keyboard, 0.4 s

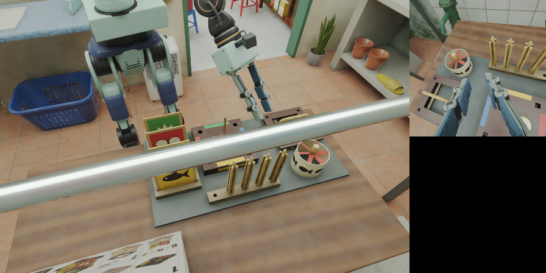R 142 438 451, 47 75 -47, -70 0 -71, 31. Camera 1434, -1 77 63, 100 1 0

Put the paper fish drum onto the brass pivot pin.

> d88 f22 s24 l1
